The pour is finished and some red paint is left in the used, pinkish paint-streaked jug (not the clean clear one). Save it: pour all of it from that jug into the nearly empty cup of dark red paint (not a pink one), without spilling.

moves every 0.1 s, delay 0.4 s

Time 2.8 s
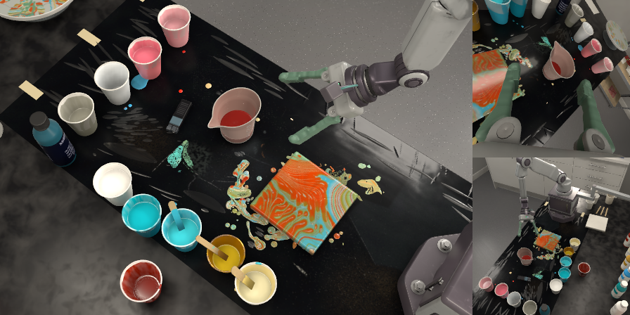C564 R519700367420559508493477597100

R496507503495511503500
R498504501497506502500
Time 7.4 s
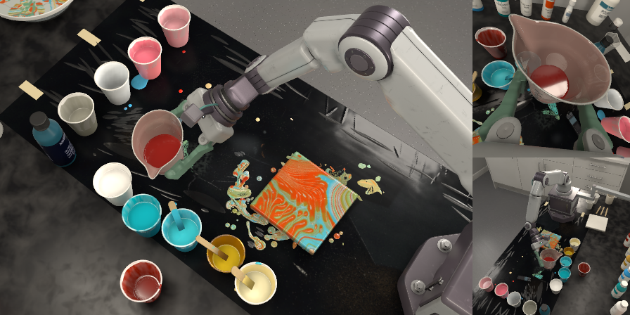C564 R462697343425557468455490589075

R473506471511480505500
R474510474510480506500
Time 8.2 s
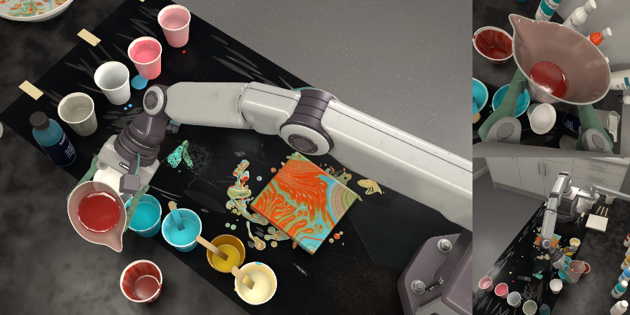C564 R437701317447566447416463539075

R499500500500500501500
hold
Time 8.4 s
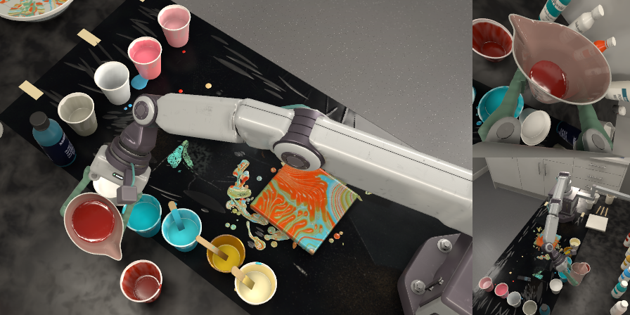C564 R435703315449566445414458530075

hold
hold
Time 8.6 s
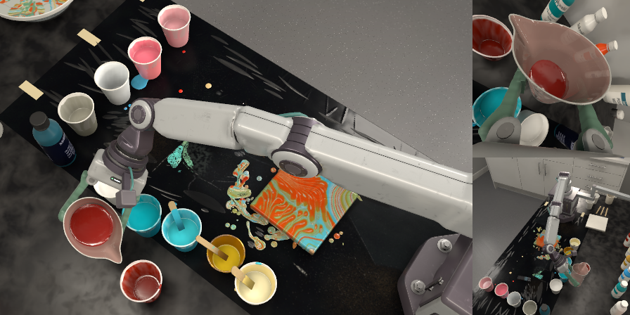C564 R435704314449567445414457528075

hold
hold
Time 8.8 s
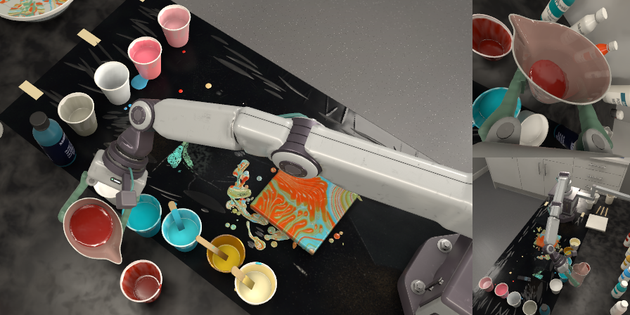C564 R434704314449566445414457527075

hold
hold
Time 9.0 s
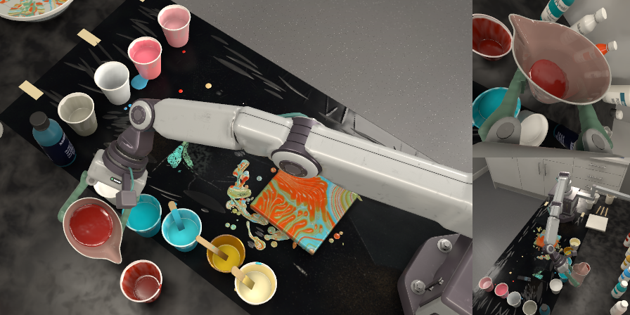C564 R434704314449566445414457528075

R500500500502499501500
R500500499504498503500
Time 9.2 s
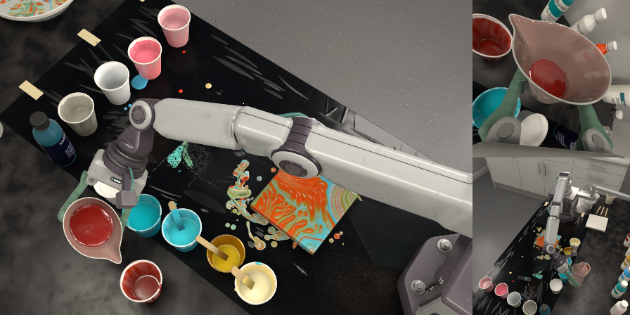C564 R434704314449566445414457528075

R500499499506497506500
R501498499509497508500
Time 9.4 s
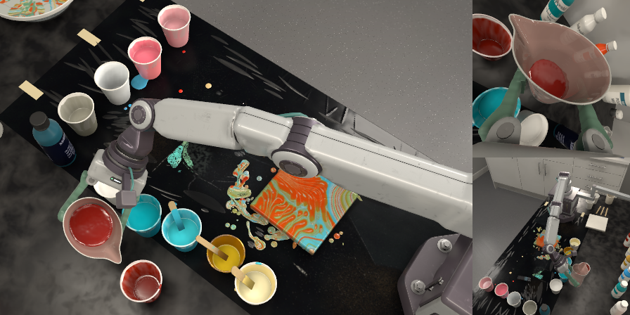C564 R434704314449566445414457528075

R503498498510496509500
R504498498510496510500
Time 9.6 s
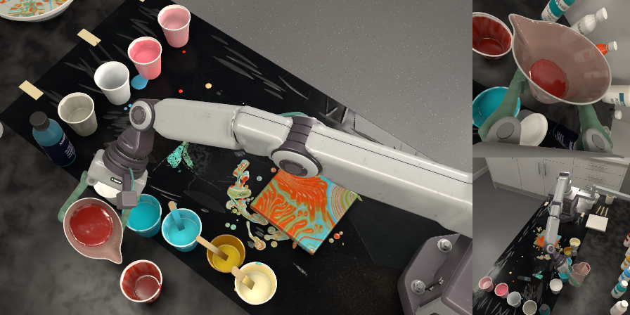C564 R434704314449567446414455526075

R503498498510496509500
R501499497509496508500
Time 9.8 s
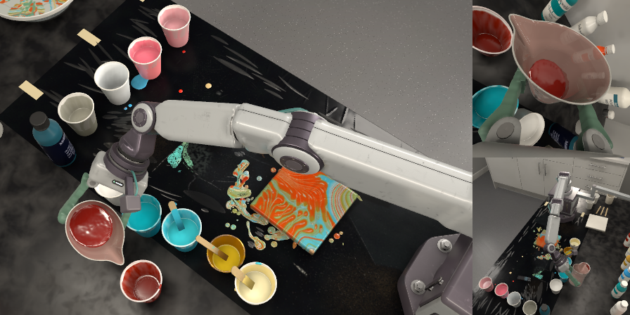C564 R434704314446567448417449522075

R500500497508496508500
R500501497507497507500
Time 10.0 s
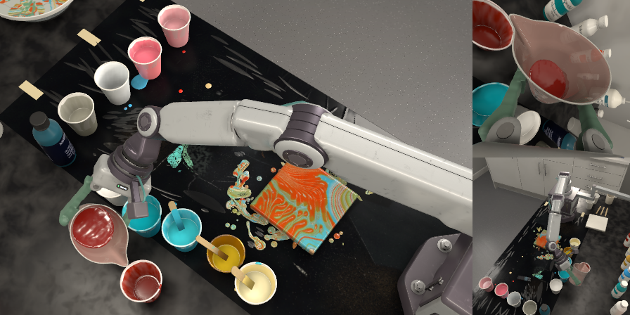C564 R435704313443567452420442515075

R500500497506497507500
R500499497505497506500
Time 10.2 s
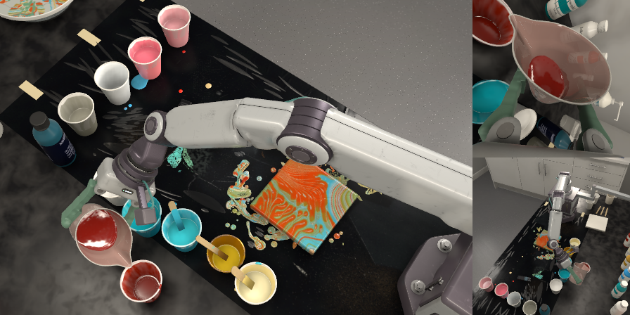C564 R435703313440566455424436508075

R500498497505497506500
R500498497505498506500
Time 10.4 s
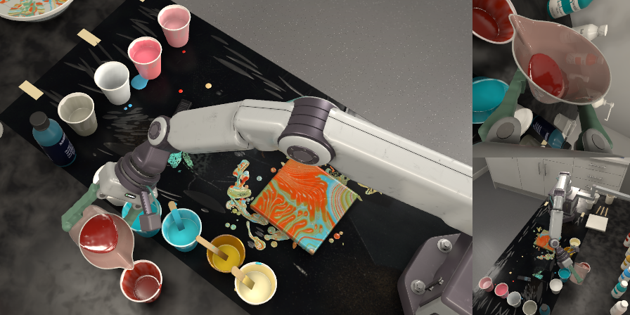C564 R435704312438565457427432503075

R501498497505498505500
R501498497504498505500
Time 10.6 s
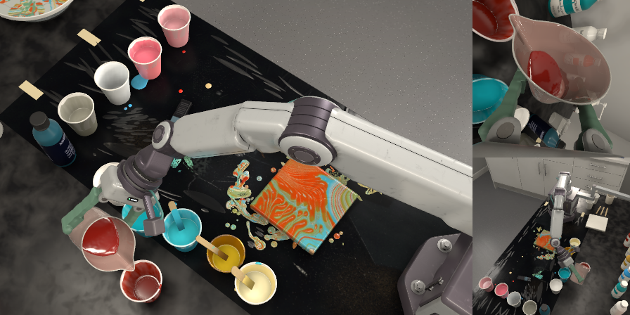C564 R435704312435564459430428499075

R501497497504498506500
R501497497505498506500
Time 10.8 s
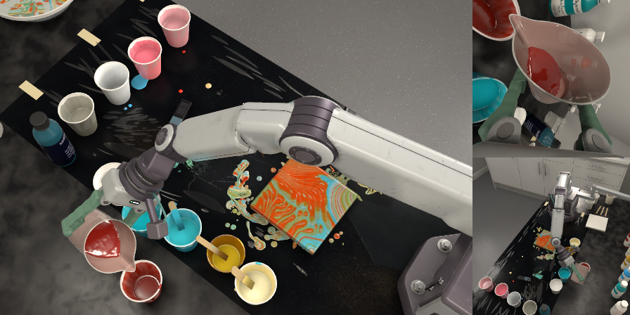C564 R435703311432562460435425493075

R501497497505497505500
R502497497504497505500
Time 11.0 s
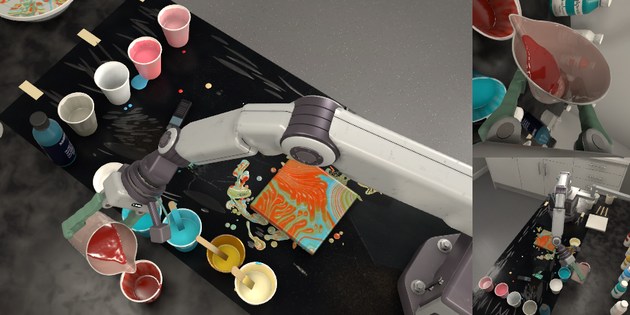C564 R435703310431561462438423489075

R502496497504498506500
R502497496504498506500
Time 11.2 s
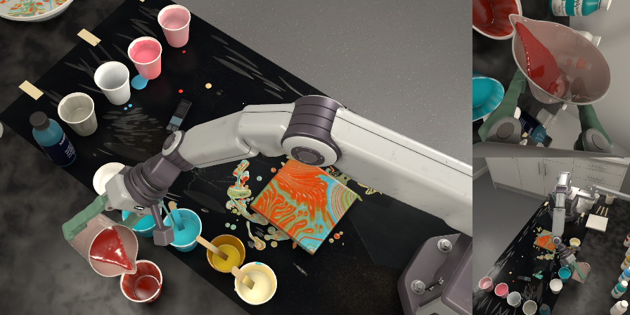C564 R436702309428559463442420486075

R502497496504498506500
R502497497504498506500
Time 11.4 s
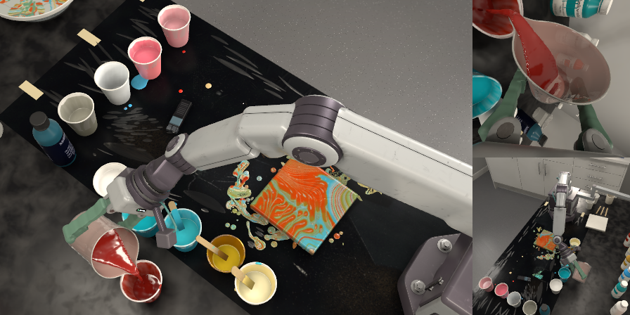C564 R436702309427558463445418482075

R502496497504497506500
R502496496504497505500
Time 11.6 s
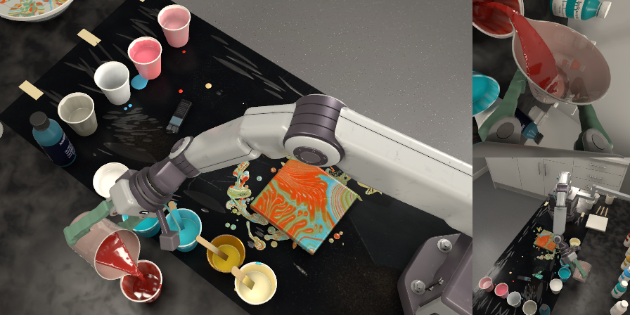C564 R436701308425555464449417478075

R502496496504498506500
R503496496504498507500
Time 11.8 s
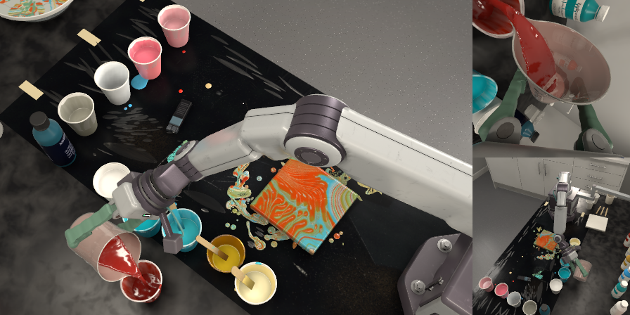C564 R437700307423553465452415476075

R504495496505497507500
R503494495505497507500
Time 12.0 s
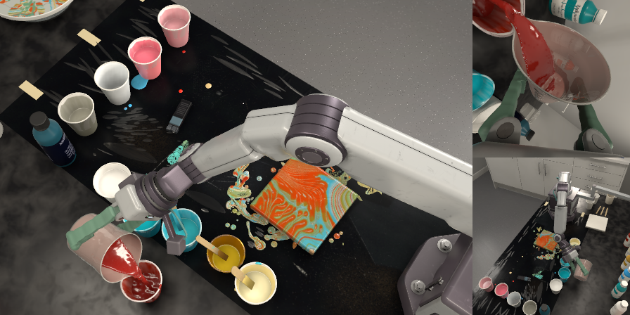C564 R437699307421550465458414471075

R504494495505497507500
R505494495505497508500
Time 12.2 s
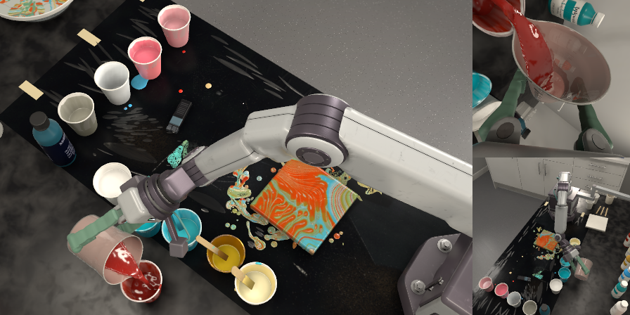C564 R438699306419548465462413468075

R505493495505497509500
R505493495505497509500
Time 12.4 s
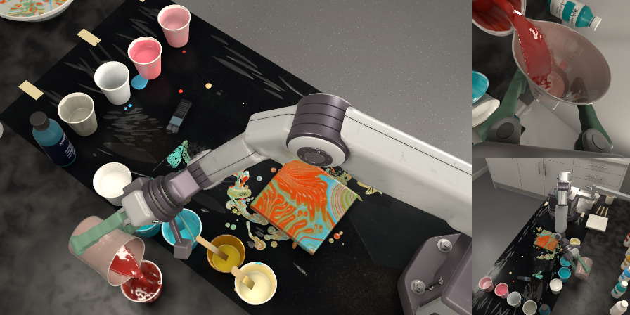C564 R438697305418545465468413463075

R506492495505497509500
R506491494505496510500
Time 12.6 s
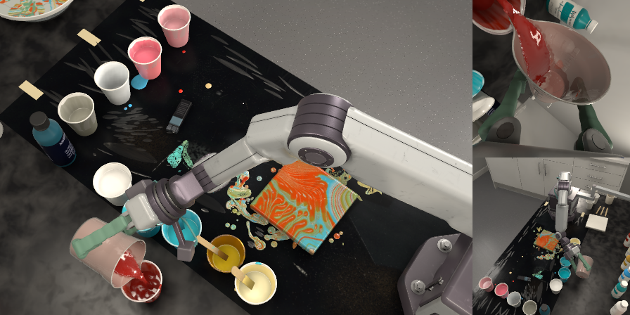C564 R439696304416541465474413459075

R506492494505496510500
R507493495505496510500
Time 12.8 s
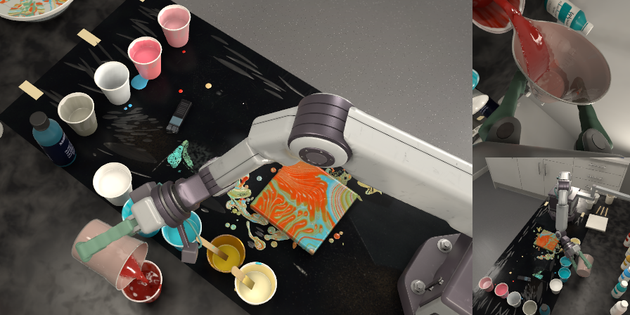C564 R440694302414537465481413455075

R508492495504497510500
R508493495504497510500
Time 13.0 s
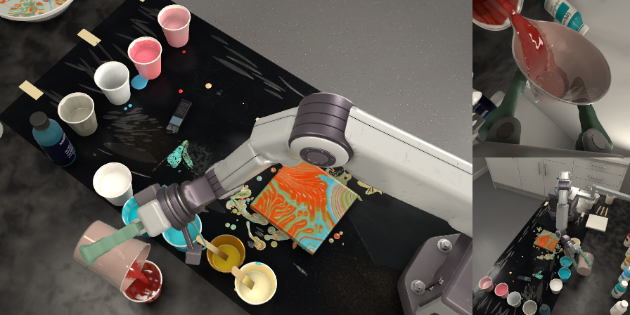C564 R442693301412532464488414451075

R508493495505496510500
R508493495505496510500
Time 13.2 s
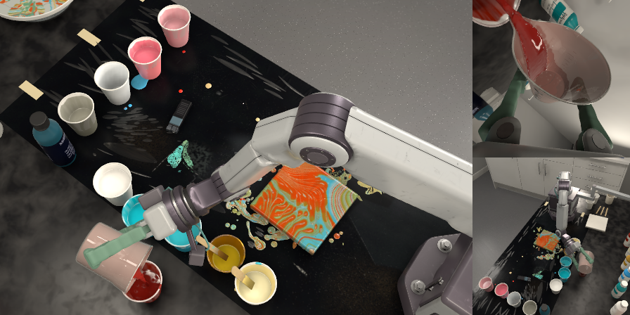C564 R443691300411527463496415447075

R508494495504497509500
R508496496503497509500
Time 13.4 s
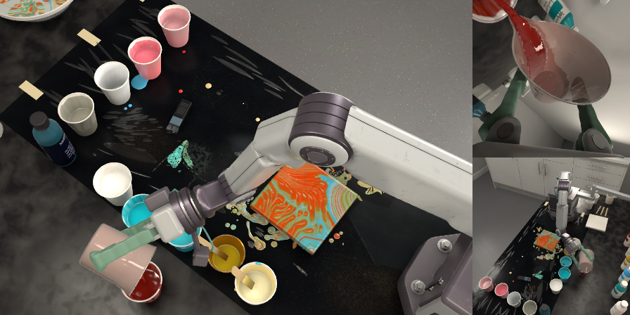C564 R445689299410521462504417445075

R507497496503497509500
R507497496503497508500
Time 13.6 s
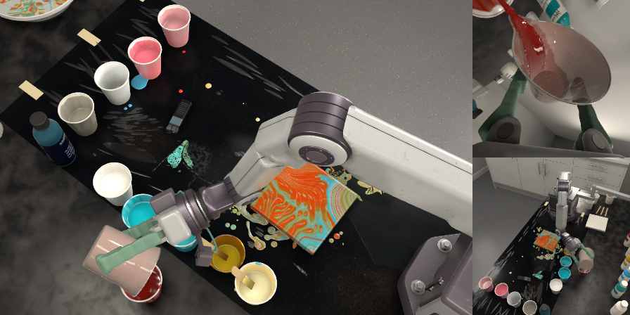C564 R447688298410516460512420441075

R507497497503497507500
R506498498502498507500
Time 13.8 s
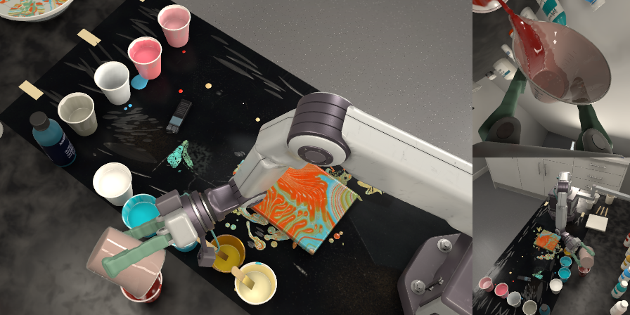C564 R449686297410511459518423439075

R505499498502498506500
R504499498502498505500
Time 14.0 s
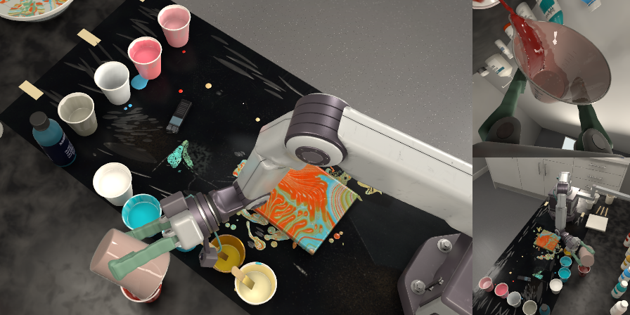C564 R450686296410506457525426438075

R503499499501499503500
hold
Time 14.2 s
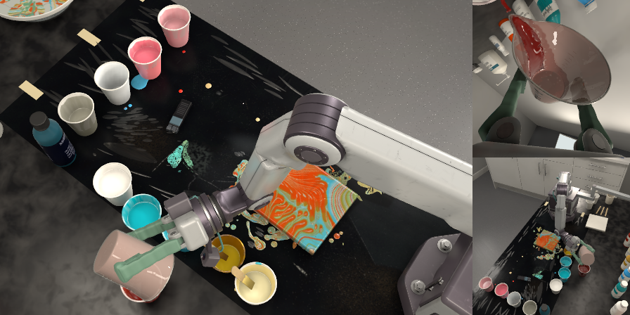C564 R451685295411503455529428437075

R500500499500500501500
R500500499
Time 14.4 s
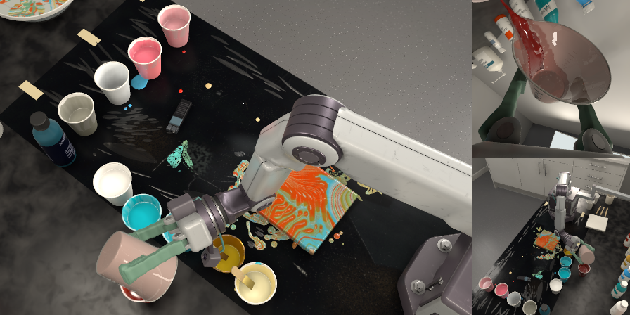C564 R453685295411499454534431436075

hold
hold
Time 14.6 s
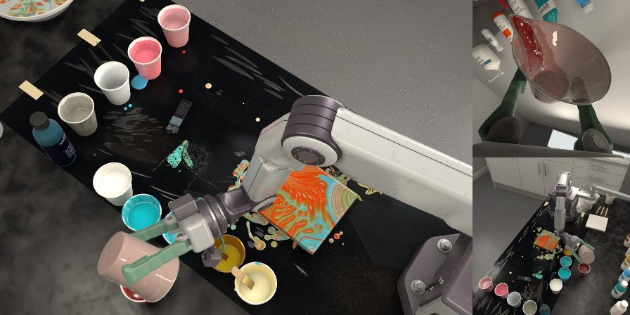C564 R453685294411498454535432436075

hold
hold
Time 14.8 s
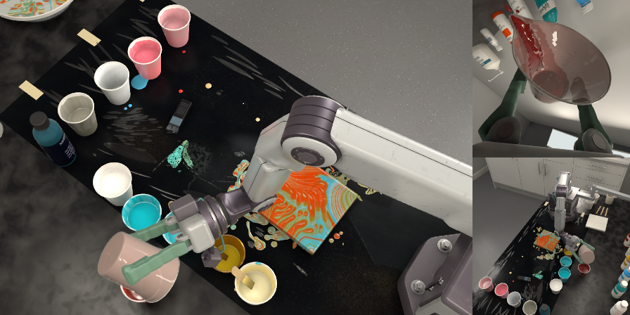C564 R453685294411497454536432436075

hold
hold
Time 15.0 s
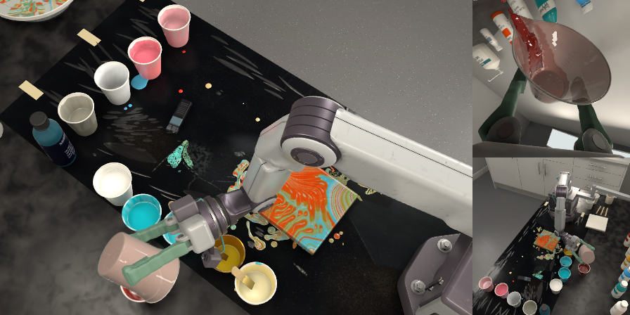C564 R453685294411497454536432436075

hold
hold
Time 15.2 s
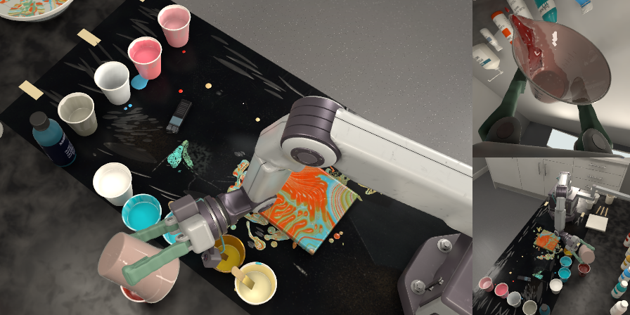C564 R453685294411497454536432436075

hold
hold
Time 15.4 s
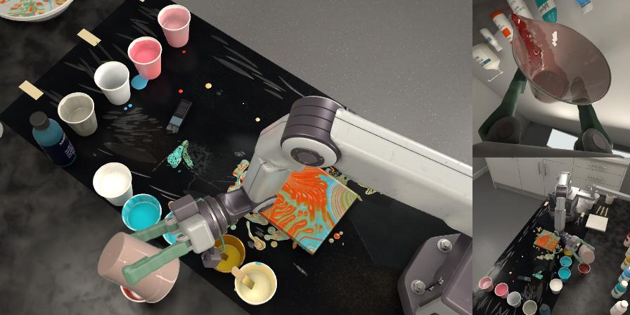C564 R453685294411497454536432436075

hold
hold
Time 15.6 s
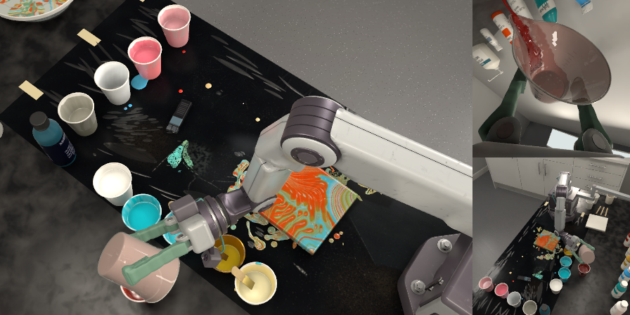C564 R453685294411497454536432436075

hold
hold
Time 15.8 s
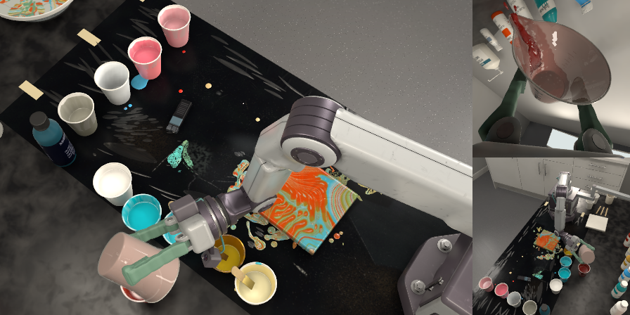C564 R453685294411497454536432436075

hold
hold
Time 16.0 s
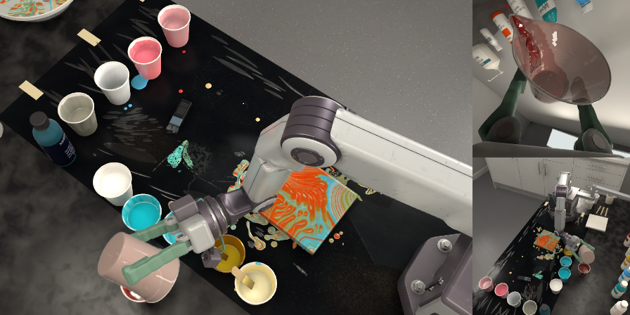C564 R453685294411497454536432436075

hold
hold
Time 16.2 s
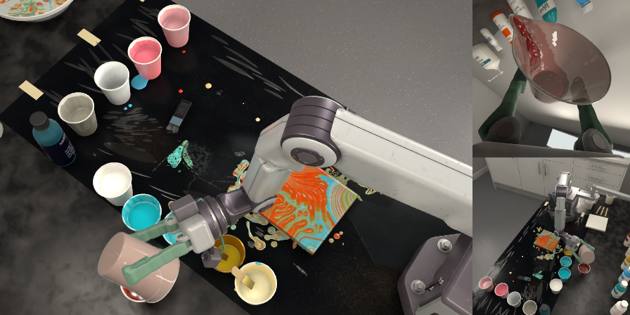C564 R453685294411497454536432436075

hold
hold
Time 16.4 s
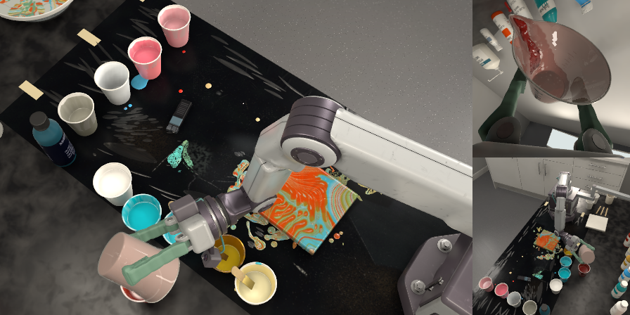C564 R453685294411497454536432436075

hold
hold
